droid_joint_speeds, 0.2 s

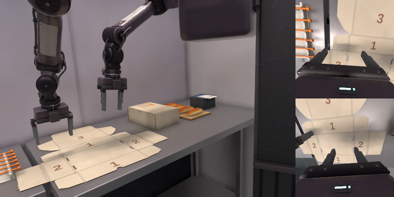R joints 95 12 -122 90 -51 4 14, 476 1 162, 5 13 -99, -42 -90 -14, 60. L joints 84 20 -127 58 -43 10 -67, 618 180 86, 16 -7 -98, -42 -91 0, 110. Torso joints 932. Base. Camera -93 692 367, 49 -85 -20, -87 -49 -7

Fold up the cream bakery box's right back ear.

[0.27, -0.22, -0.30, -0.08, -0.21, -0.04, 0.08, 0.45, 0.00, 0.00, 0.00, 0.00, 0.00, 0.00, 0.00, 0.00, 0.001, 0.000, 0.000, 0.00]
